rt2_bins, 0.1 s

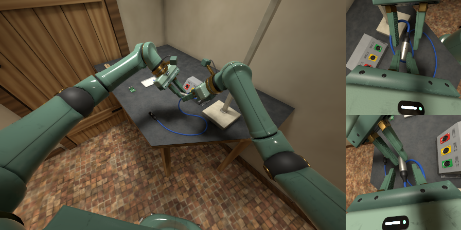R 605 26 915, 26 65 -72, 87 -48 -11, 45. L 620 61 917, -5 -68 -74, -87 39 -30, 18. Camera 185 15 1270, 64 12 -76, 19 -98 0

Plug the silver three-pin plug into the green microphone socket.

0 128 128 128 128 128 128 238 128 128 128 128 128 128 254
